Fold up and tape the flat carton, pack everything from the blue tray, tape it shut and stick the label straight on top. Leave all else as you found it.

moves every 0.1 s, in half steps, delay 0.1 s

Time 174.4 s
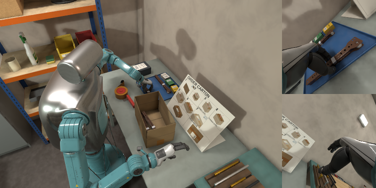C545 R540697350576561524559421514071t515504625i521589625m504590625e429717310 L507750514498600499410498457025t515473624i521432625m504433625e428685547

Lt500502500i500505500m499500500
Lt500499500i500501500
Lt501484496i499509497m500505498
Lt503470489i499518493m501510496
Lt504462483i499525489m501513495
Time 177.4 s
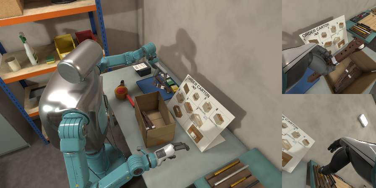C545 R540697350576561524559421514071t515504625i521589625m504590625e429717310 L522680452477580445406466490019t515470624i525437625m504434626e473678526

L494518393548502492500e572414413
L491540409557498493500e560406409
L491550431557494491500e544416408
L492554452549494488500e528430417
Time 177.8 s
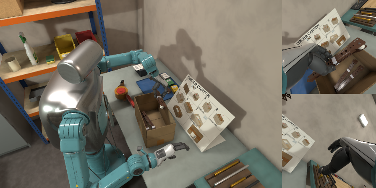C545 R540697350576561524559421514071t515504625i521589625m504590625e429718310 L521686432480595478405476480019t515470624i526437625m506434625e489663506

L495572474529496491500t506464483i494525489e512458453
L499590492e503494486
L501602502500500500500e501530502
L501602502e500548504
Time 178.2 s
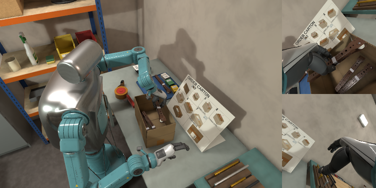C545 R540697350576561524559421514071t515504625i521589625m504590625e429717310 L520703428485599496405485473019t516470624i526437625m506435625e492654495

L498602501e498554501
L498602501t507464483e497556497
L498602501500500500500e496560495
L500598500e492564495
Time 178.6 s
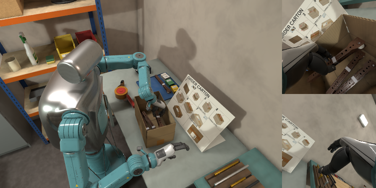C545 R540697350576561524559421514071t515504625i521589625m504590625e429717310 L520725428485599496405484474019t517470624i526437625m506435625e492664496

L500590500
L500580500
L498564501
L500546500
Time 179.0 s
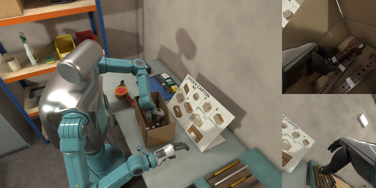C545 R540697350576561524559421514071t515504625i521589625m504590625e429717310 L520743428485599496405484474019t518470624i526437625m506435625e490677494

L498526501
hold
Lt504464482i495525488m499513495
hold
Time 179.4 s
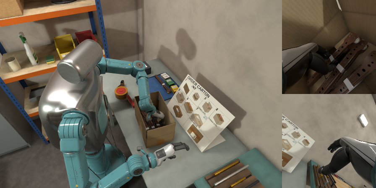C545 R540697350576561524559421514071t515504625i521589625m504590625e429717310 L520748428485599495405485474014t519468623i525439625m505438624e489680494

hold
Lt504465483i501524490
hold
hold
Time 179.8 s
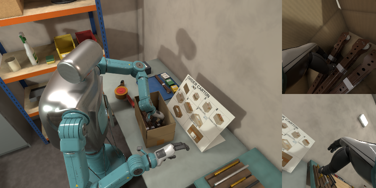C545 R540697350576561524559421514071t515504625i521589625m504590625e429717310 L520748428485599495405484474011t522466623i515438624m503441624e489680494

Lt498467484
L500498500t499482494i503514496m501505498
Lt501500500i500501500m500501500
Lt500501500i499499500m500499500
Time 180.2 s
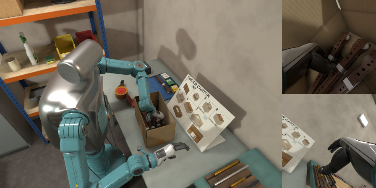C545 R540697350576561524559421514071t515504625i521589625m504590625e429717310 L520748428485599495405484474013t522466623i516437625m504441624e489680494

Lt500501499i499499499m500499499
Lt499501499i499499499m500498499
L499500498t499502500i499498500m500498500
Lt499504500i499497500m500497500
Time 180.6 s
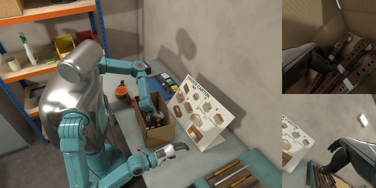C545 R540697350576561524559421514071t515504625i521589625m504590625e429717310 L520748428485599495405484474017t522468623i515434625m503438624e489680494

Lt499504500
L500474500t500503500i500501500
L501434502t500501500i500502500e509460507
L501404502t497501501i502501500m501498501e512444510
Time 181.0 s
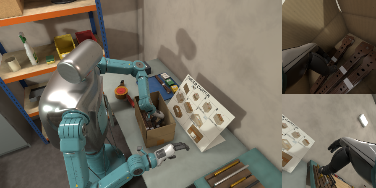C545 R540697350576561524559421514071t515504625i521589625m504590625e429717310 L520745427485599495405484474024t522473623i515432625m503435624e489680494

L500394500t495501501i504500500m501497501e512442508
L499392498t495501501e508444505
L500392500i502499500e507444502
L500392500t498501500i503499500e504444500
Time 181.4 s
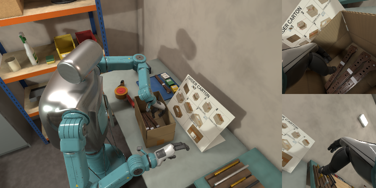C545 R540697350576561524559420514071t515504625i521589625m504590625e429717310 L520722428485599495405485474026t517474624i518433625m504433625e492668496

L500394500e504444499
L503402503498498505500t499506500i502494500m500493500e500448504
L507418506490496514500t499511500i500489500m500488500
L516432513479492523500t500516500i500484500m500484500
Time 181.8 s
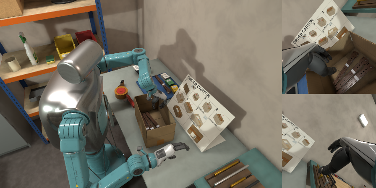C545 R540697350576561524559420514071t515504625i521589625m504590625e429718310 L520701428483598493405482473033t515477624i521429625m504429625e492656496

L521444522466492534500t500516500i500484500m500484500
L525456533457496538500
L526468546449504534500t500506500
L527486565445510523500
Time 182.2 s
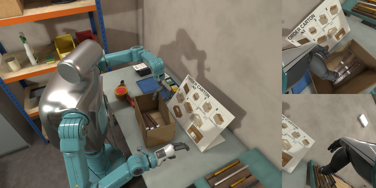C545 R540697350576561524559421514071t515504625i521589625m504590625e429717310 L524689432461587468414454479068t515494624i521411625m504411625e490656504

L527504588443516513500
L526520608448516498500
L523530617458514484500
L518536620471510475500
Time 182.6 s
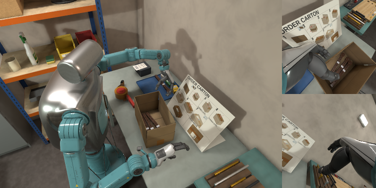C545 R540697350576561524559421514071t515504625i521589625m504590625e429717310 L529690451452567443416446508070t515496624i521411625m504411625e479667522

L515540618487504471500e423522568
L512542617501498470500e428506559
L512542615514494469500
L514542615525490469500
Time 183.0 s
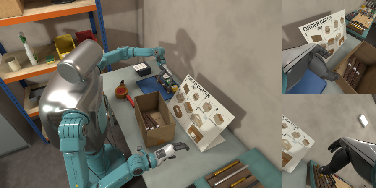C545 R540697350576561524559421514071t515504625i521589625m504590625e429717310 L533698475466572439407466513070t515496624i521411625m504410625e463673536

L517540611532488473500
L520542608539486479500
L525544606546484485500
L535544602547482493500
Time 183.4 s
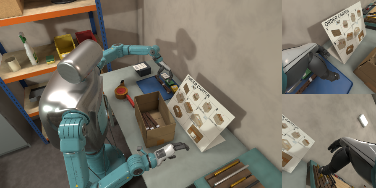C545 R540697350576561524559420514071t515504625i521589625m504590625e429717310 L537708500485589457402482498070t515496624i521411625m504410625e453672543

L545544601544478498500
L554544597539474502500
L560546595532468505500
L558544585524466508500e554506462
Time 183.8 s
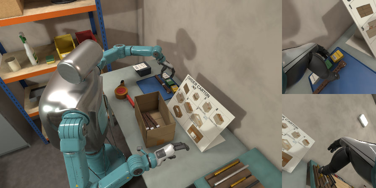C545 R540697350576561524559421514071t515504625i521589625m504590625e429718310 L547718522490598483404486477070t515496624i521411625m504410625e456672541

L547540572519468510500e553500460
L533530554514474508500
L520520531508482503500
L509510514505490502500
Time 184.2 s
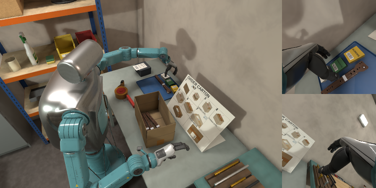C545 R540697350576561524559421514071t515504625i521589625m504590625e429717310 L555725536486599492411484456070t515496624i521411625m504410625e466673534

L504504505
hold
hold
hold
hold
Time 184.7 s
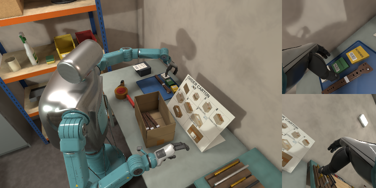C545 R540697350576561524559421514071t515504625i521589625m504590625e429717310 L556726538486599493413484454070t515496624i521411625m504410625e468673532

L504538500499502498500
L505574502499504498500
L504586500498504501500
L503572501500504500500
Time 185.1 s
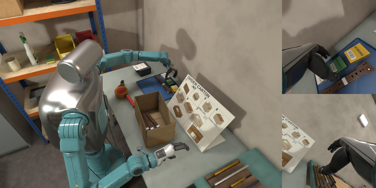C545 R540697350576561524559421514071t515504625i521589625m504590625e429717310 L557736538486599493412484455070t515496624i521411625m504410625e469676531

L502560499
L500550500
L500532500
hold
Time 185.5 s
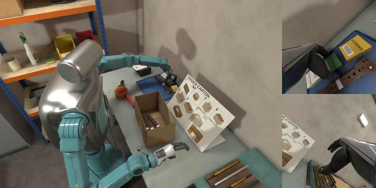C545 R540697350576561524559421514071t515504625i521589625m504590625e429717310 L557748538486599493411484457070t515496624i521411625m504411625e470682527

hold
Lt500496500i500504500m500503500
Lt500491500i500510500m500508500
Lt500487500i500513500m500512500
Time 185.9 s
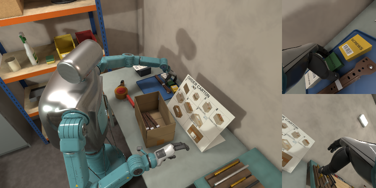C545 R540697350576561524559421514071t515504625i521589625m504590625e429717310 L557748538487599493411485457065t515494624i521413625m504413625e470683526

Lt500488500i500513500m500512500
Lt500490500i500512500m500511500
Lt500494500i500503500m500501500
Lt501477496i499511498m501504499
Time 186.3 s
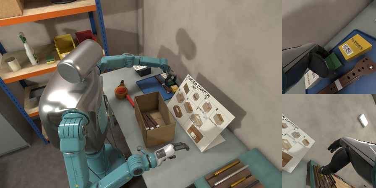C545 R540697350576561524559421514071t515504625i521589625m504590625e429717310 L557748538486599493411485457049t515487625i521424626m504423626e471683526

Lt503462490i499520495m501509497
Lt503460487i499524493m501512496
Lt504458486i499528492m500516495
hold
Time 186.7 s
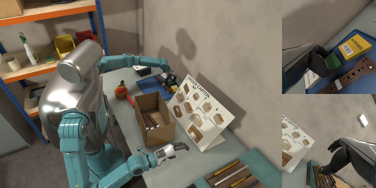C545 R540697350576561524559421514071t515504625i521589625m504590625e429717310 L557748538486599493411485457046t515484624i521423625m504422625e471683526

hold
Li500528492
hold
L500480500
L500440500
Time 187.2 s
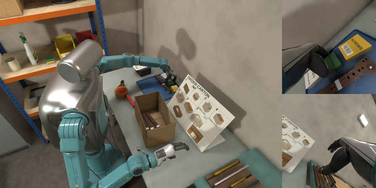C545 R540697350576561524559421514071t515504625i521589625m504590625e429717310 L557748538486599493411485457046t515484625i521423625m504423625e471683526

L498412484496500501500
L494408455490504502500e494462524
L490418429487508505500
L484424414487510505500
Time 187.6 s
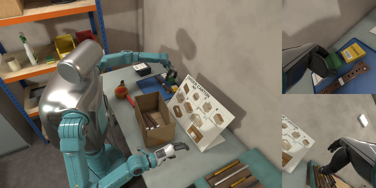C545 R540697350576561524559420514071t515504625i521589625m504590625e429717310 L556734533486599490411483458046t515484625i521423625m504422625e469677531

L483432404485510506500
L481436398486508508500
L482442396488508507500
L481444394488508507500
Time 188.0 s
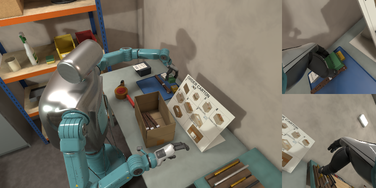C545 R540697350576561524559420514071t515504625i521589625m504590625e429717310 L553719514481597482409476466046t515484625i521423625m504422625e469673532

L481448394488508507500e523484483
L480448392489508506500
L480450392491506505500
L480450392493506503500
